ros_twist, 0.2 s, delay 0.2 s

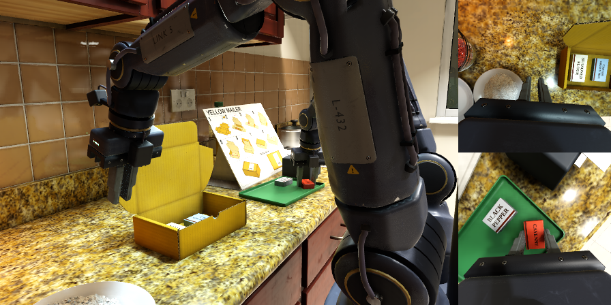R 410 -455 20, 15 -19 -97, -77 -64 0, 37. L 483 247 162, 34 -4 -94, -10 -99 0, 13. Base. Camera 5 635 341, 54 -82 -19, -84 -54 -2

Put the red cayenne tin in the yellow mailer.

right_twist: {linear: {x: 0.010, y: 0.072, z: 0.207}, angular: {x: -0.01, y: -0.01, z: 0.15}}
right_gripper: {position: 0.027}
left_twist: {linear: {x: -0.003, y: 0.001, z: 0.001}, angular: {x: 0.00, y: 0.00, z: 0.00}}
left_gripper: {position: 0.013}
cmd_vel: {linear: {x: 0.000, y: 0.000}, angular: {z: 0.00}}
